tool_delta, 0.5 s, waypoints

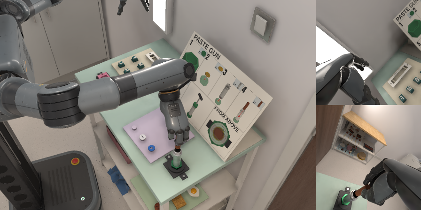R 64 847 591, 0 100 -1, 26 -1 -97, 10, tips 17 32 123, 25 59 125, 6 58 125, -14 43 56. L -106 770 1184, 0 100 0, -95 0 -33, 96, tips 17 13 122, 29 -106 123, 6 -107 125, -18 -107 121. Base. Camera 1038, 0 76 65, 100 0 0

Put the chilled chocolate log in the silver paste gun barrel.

R501500532499499500490t501509498i500496499m500494498r500499501 L500500500 B500500500
